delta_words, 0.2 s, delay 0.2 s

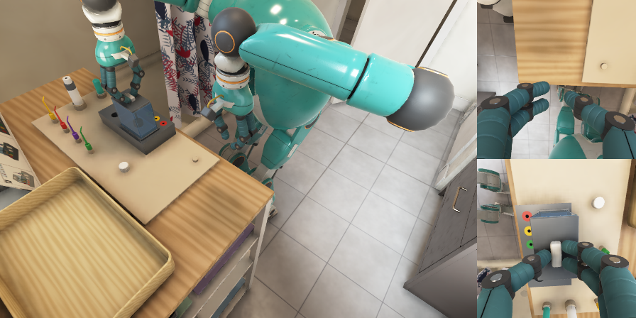R -267 437 587, 0 100 -3, -62 -3 -78, 12, tips 0 -15 146, 12 14 147, -12 14 147. L 0 435 436, 0 100 1, -78 0 63, 17, tips 0 18 146, 12 -16 147, -12 -16 146. Base. Camera 1451, 3 76 65, 100 -4 0

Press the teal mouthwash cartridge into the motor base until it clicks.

R left 9 up 19 away 9 ccw 2 open 25t500487500i500513500m500513500 L right 0 open 1t500500500i500500500m500499500 B500500500
